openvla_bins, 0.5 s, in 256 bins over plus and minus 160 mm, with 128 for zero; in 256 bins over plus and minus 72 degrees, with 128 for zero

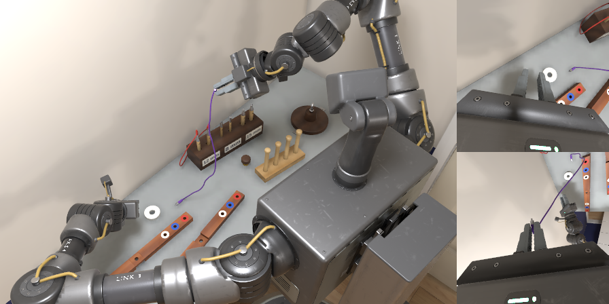R -20 -157 1135, -74 28 61, 31 95 -7, 7. L -304 157 1342, -3 0 100, 100 -3 3, 20. Base. Camera 1246, 1 -64 -77

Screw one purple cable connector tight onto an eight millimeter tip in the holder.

128 128 128 128 128 128 0 128 128 128 128 128 128 47 128 128 128
